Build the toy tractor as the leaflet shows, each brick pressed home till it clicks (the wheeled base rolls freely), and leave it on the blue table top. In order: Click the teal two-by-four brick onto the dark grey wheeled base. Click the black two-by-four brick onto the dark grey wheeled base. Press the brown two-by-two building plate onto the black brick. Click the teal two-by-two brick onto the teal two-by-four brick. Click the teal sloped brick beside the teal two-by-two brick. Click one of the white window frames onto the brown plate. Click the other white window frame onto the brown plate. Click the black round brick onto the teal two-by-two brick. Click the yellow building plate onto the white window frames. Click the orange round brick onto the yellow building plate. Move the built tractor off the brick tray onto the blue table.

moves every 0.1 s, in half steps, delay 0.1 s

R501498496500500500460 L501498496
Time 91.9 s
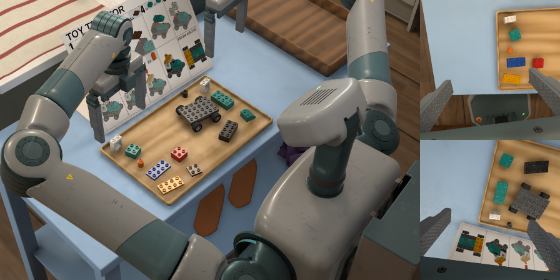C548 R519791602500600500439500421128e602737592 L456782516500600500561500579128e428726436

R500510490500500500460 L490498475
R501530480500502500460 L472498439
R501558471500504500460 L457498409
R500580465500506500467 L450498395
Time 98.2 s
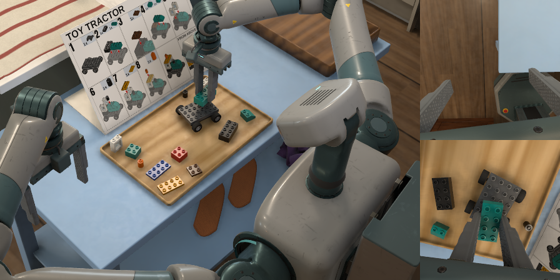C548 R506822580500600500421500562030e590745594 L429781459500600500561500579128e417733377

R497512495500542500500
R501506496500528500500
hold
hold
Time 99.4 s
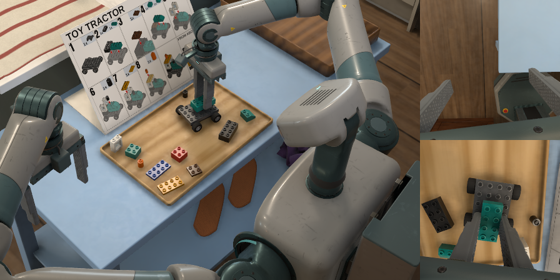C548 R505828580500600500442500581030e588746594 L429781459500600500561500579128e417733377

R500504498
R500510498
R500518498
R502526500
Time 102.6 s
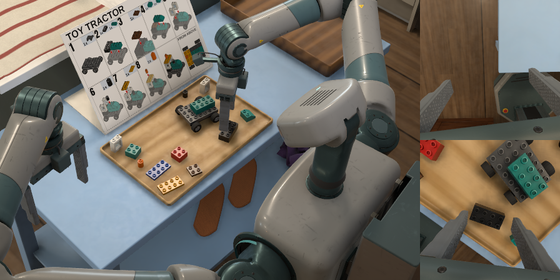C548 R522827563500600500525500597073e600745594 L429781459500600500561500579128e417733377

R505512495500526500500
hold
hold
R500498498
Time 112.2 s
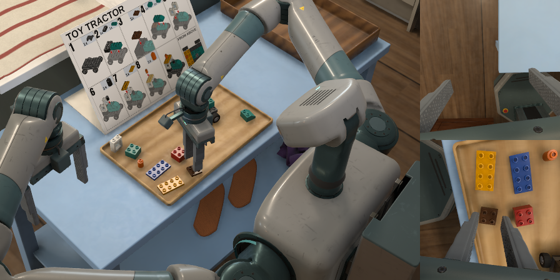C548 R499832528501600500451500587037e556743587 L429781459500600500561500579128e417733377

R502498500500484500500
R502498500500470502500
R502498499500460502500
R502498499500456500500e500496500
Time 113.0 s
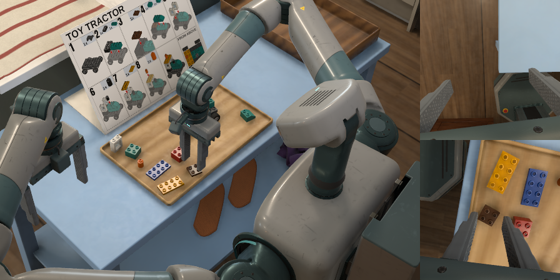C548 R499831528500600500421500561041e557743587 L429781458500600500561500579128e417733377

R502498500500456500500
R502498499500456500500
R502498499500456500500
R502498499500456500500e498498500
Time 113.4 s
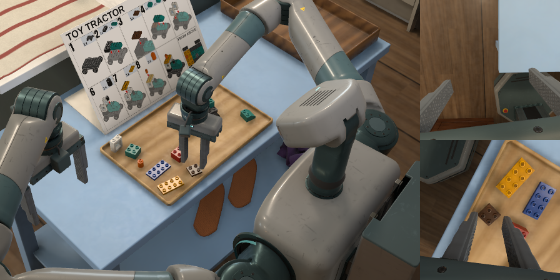C548 R499831528500600500407501536041e557743587 L429781458500600500561500579128e417733377

R502498499500456500500
R502498499500456500500
R502498499500456500500
R502498499500456500500
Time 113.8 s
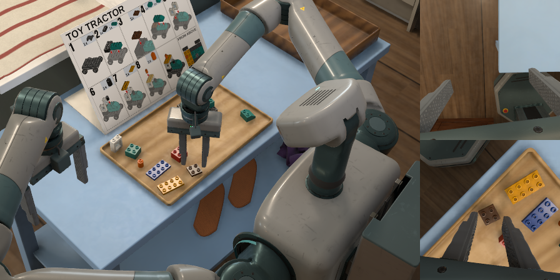C548 R500831528501600500400501508041e557743587 L429781458500600500561500579128e417733377

R502498499500456502500
R502498499500456502500
R504498501500456500500e502496500
R504498501500456500500
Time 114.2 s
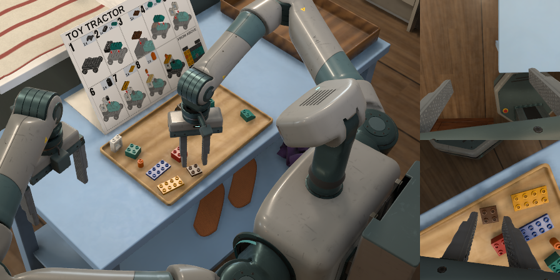C548 R500831528500600499402500480041e557744587 L429781458500600500561500579128e417733377

R502498499500456500500
R502500499500460500500
R502512499502472500500
R502524500
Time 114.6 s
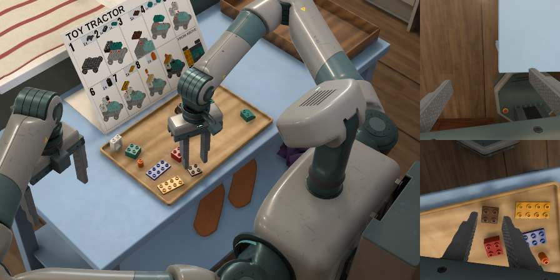C548 R500831528500600500411500455041e557744587 L429781458500600500561500579128e417733377

R502532499
R502528499
R502522499
R502516499
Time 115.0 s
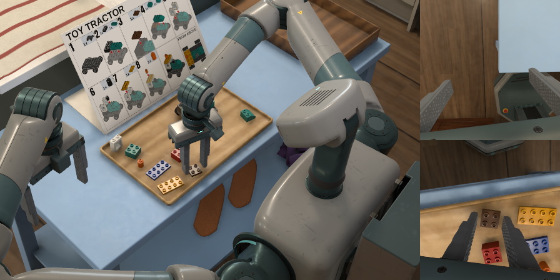C548 R500837528500600500412500452041e556747588 L429781458500600500561500579128e417733377

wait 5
R502500500
hold
hold
R502498500
hold
hold
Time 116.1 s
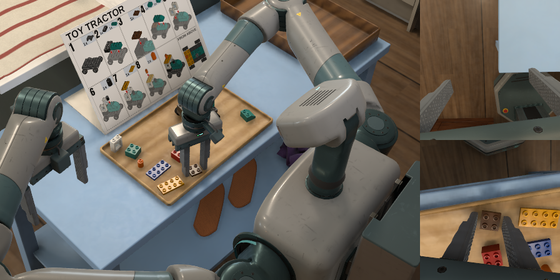C548 R500838528500600500412500452041e556749588 L429781458500600500561500579128e417733377

R502498500500500500460
hold
hold
hold
R502486499
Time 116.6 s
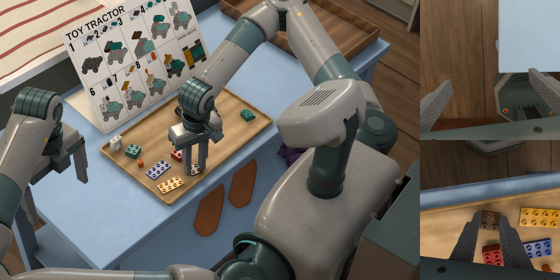C548 R500838528500600500412500452031e556749588 L429781458500600500561500579128e417733377

R502462499
R500444518500498500500
R494438556500496500500e545464509
R492444591498492500500e563472513
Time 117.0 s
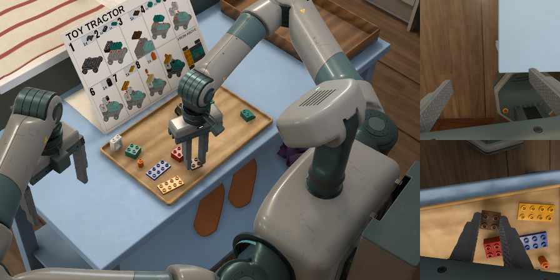C548 R500832530500600500413500451031e558746588 L429781458500600500561500579128e417733377

R491452611500492500500
R492460617500490500500
R489466619502490500500
R490470615502492500500
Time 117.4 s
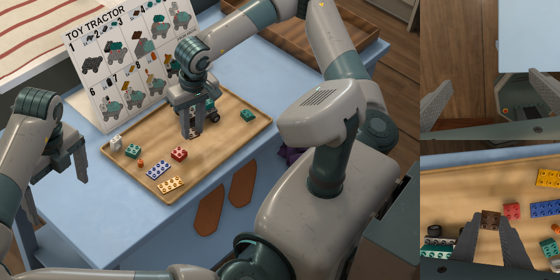C548 R498823550501600499416500446031e570742591 L429781459500600500561500579128e417733377

R489478611502492500500
R491488593502494500500
R496502567502494500500
R499508539e502502500
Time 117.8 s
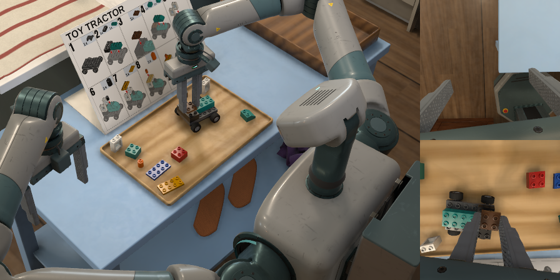C548 R495820569500600499418500442031e577743592 L429781459500600500561500579128e417733377

hold
hold
hold
hold
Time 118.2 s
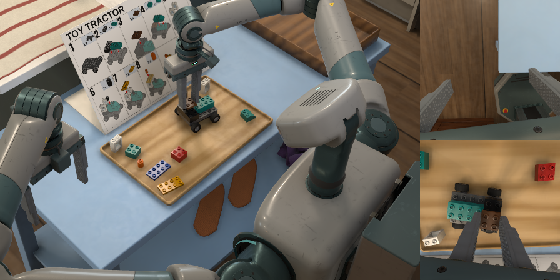C548 R495821573500600500419500441031e578743592 L429781458500600500561500579128e417733377

hold
R500510498
R499518498
R498518500
R498512500
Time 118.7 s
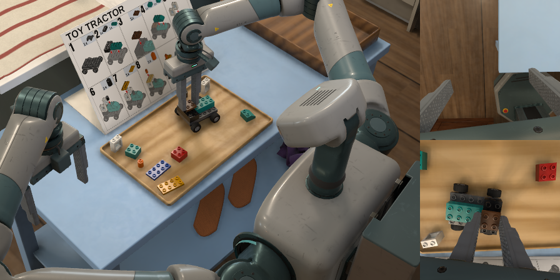C548 R495823572500600500419500441031e577744592 L429781459500600500561500579128e417733377

R500506498
R502504499
R502504499
R502506499
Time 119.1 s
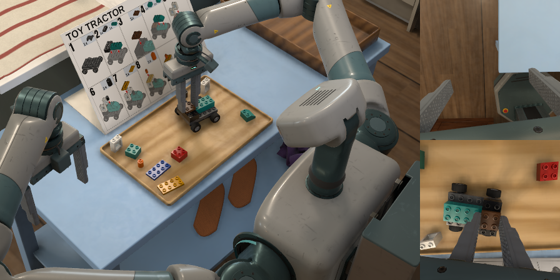C548 R495825573500600500419500441031e577745592 L429781458500600500561500579128e417733377

hold
hold
hold
hold
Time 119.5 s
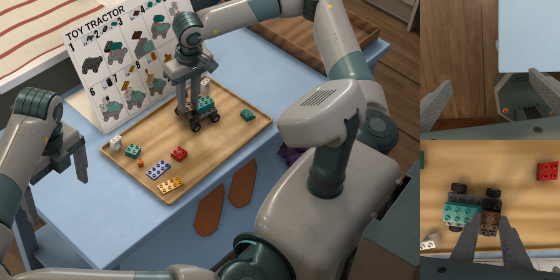C548 R495825572500600500419500441031e577745593 L429781458500600500561500579128e417733377

R502502499
R502498499500500500510
R502498499500500500507
hold
hold
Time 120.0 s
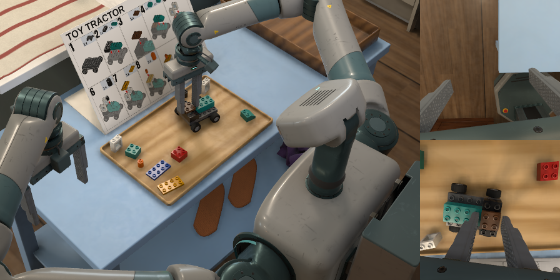C548 R495825572500600500419500441038e577745593 L429781459500600500561500579128e417733377

R500494498
R500484498
R500474500
R502478500
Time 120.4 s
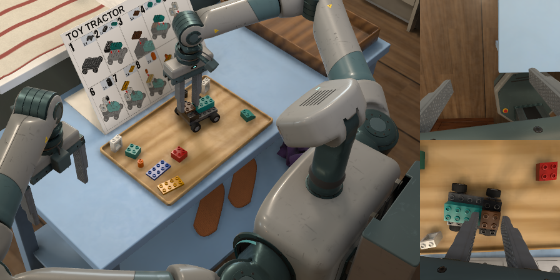C548 R495823572500600500419500441038e577745592 L429781459500600500561500579128e417733377

R502490500
hold
R502500499500500500469
R502500499
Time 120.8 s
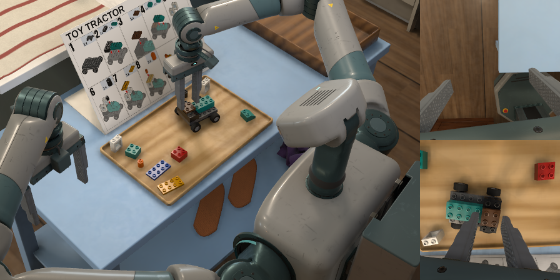C548 R495822573500600500419500441033e577744592 L429781459500600500561500579128e417733377

hold
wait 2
R502504499
R502508499
R500514498
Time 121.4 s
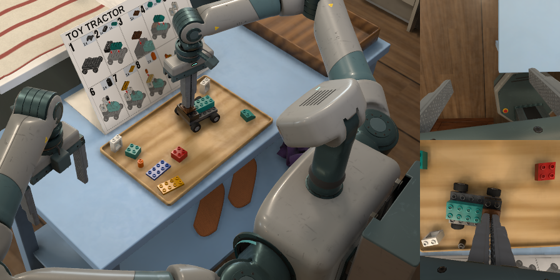C548 R495822573500600500419500441003e577744592 L429781459500600500561500579128e417733377

R500516498
R502522500
R502524500
R502522500
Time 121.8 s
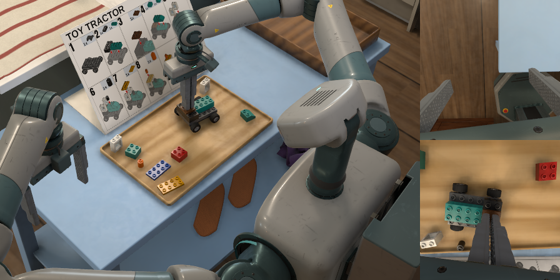C548 R495824572500600500419500441003e577745593 L429781458500600500561500579128e417733377

hold
hold
hold
hold
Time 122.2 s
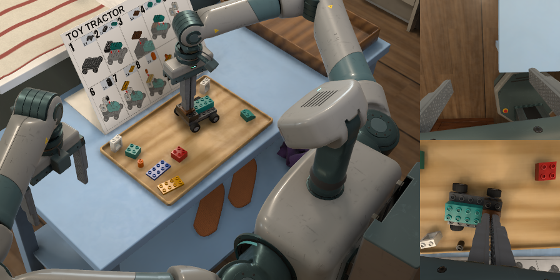C548 R494824572500600500419500441003e577745593 L429781458500600500561500579128e417733377

R504510501
R504498501
R504496501
R500494498500504500538
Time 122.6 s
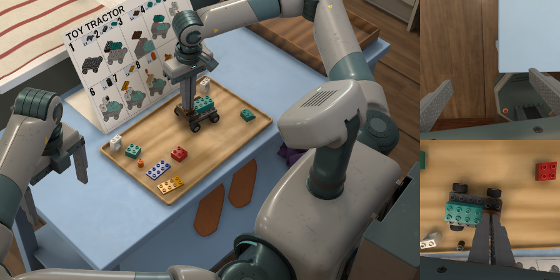C548 R495824572500600500419500441003e577745593 L429781458500600500561500579128e417734377

R490490489502516500500
R477486478502528500500e467482492
R461486466500536500500
R449488456500540500500
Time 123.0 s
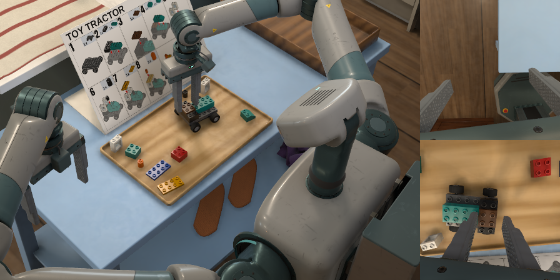C548 R493822571500600500414500449041e575744592 L429781459500600500561500579128e417733377

R442494451500542500500
R440496450500542500500
R440498450500542502500
R440500450500540502500
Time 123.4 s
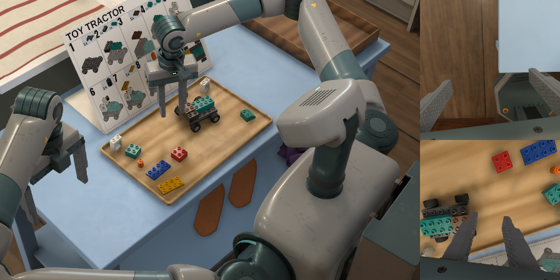C548 R483821563501600500404501473041e563741589 L429781459500600500561500579128e417733377

R441502448500540502500
R441504448500540500500e429496470
R440506450500542500500e428492466
R442508451500542500500e429496464
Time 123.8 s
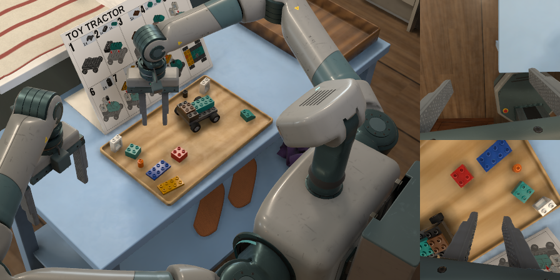C548 R471822553501600500400501499041e550740584 L429781458500600500561500579128e417733377

R446512454500542502500
R452516459500540502500
R466518471501540502500
R478518480501538502500
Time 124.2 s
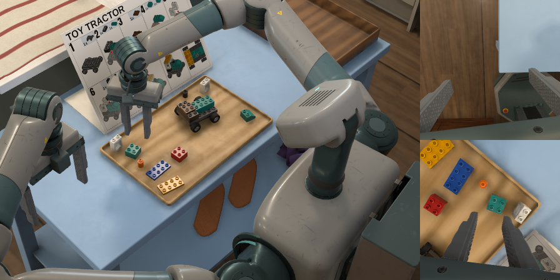C548 R461824545501600500403501526041e538740578 L429781458500600500561500579128e417733377

R492512490500526502500
R499504496
hold
R502498500500500500500
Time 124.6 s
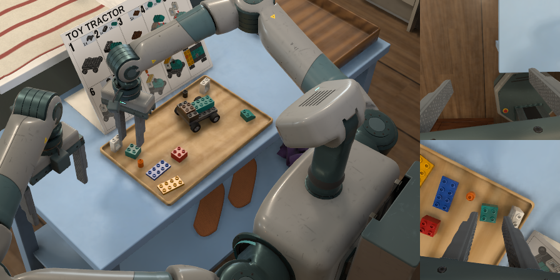C548 R458827542500600500409500542041e535741576 L429781458500600500561500579128e417733377

hold
R502502500
R504516499
R507532498
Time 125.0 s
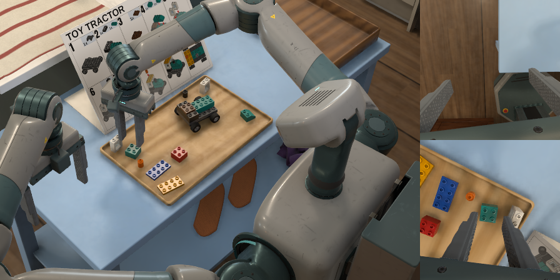C548 R458827542500600500409500542041e534741576 L429781458500600500561500579128e417733377

R507546498
R504548499
R502536500
R502522500
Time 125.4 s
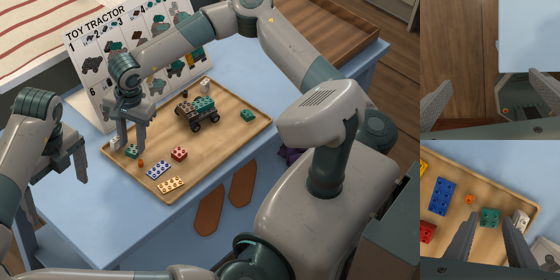C548 R459835542501600500409501542041e534747576 L429781458500600500561500579128e417733377

hold
R502502499
hold
hold
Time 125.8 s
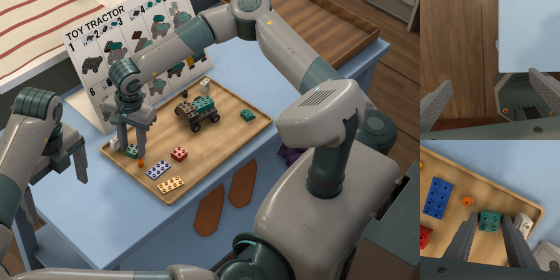C548 R459837542500600500409501542041e533747576 L429781458500600500561500579128e417733377

hold
R502498500500502500460
R502498500500502500460
R502498500500500500460
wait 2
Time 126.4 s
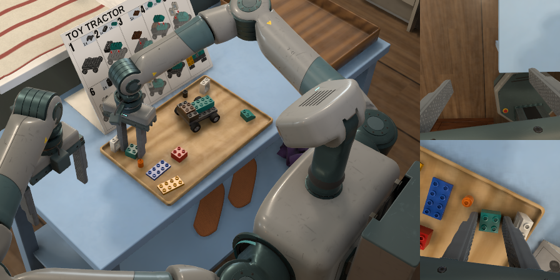C548 R459837542501600500410501543041e533747576 L429781458500600500561500579128e417733377

hold
R502498499500500500490
R502498499500500500490
R502486500500500500490
R502462500
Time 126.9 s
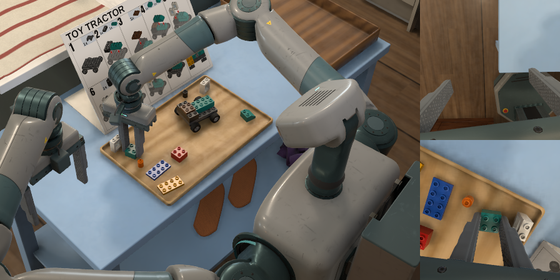C548 R459837542501600500410501543030e533747576 L429781458500600500561500579128e417733377

R519444513500506502500
R549440537500516500500e550460523
R574450558500526500500
R588458569500530500500
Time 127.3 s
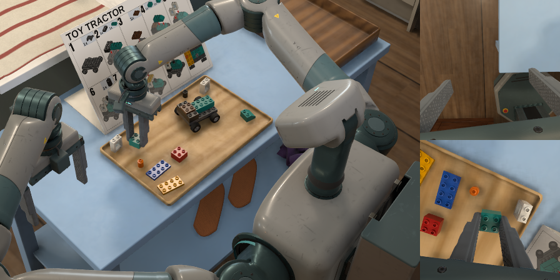C548 R463828546500600500412500548030e538742578 L429781458500600500561500579128e417733377

R593464573500530500500
R595468573500530498500
R595472575500530498500
R595476573500530498500e600492527
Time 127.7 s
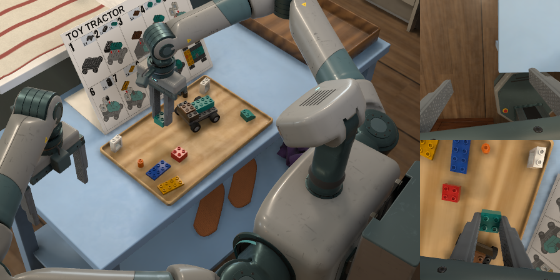C548 R480822560500600500423500564030e557738586 L429781458500600500561500579128e417733377

R591480572500530498500e598494522
R588486567500528498500e593498517
R572494557500524500500
R554504540500516500500
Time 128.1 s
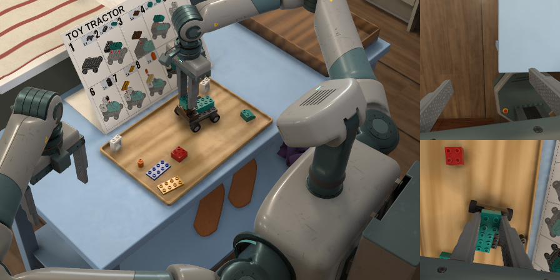C548 R498819574500600500438500578030e580737592 L429781458500600500561500579128e417733377

R531508524500510498500
R514506510
hold
hold
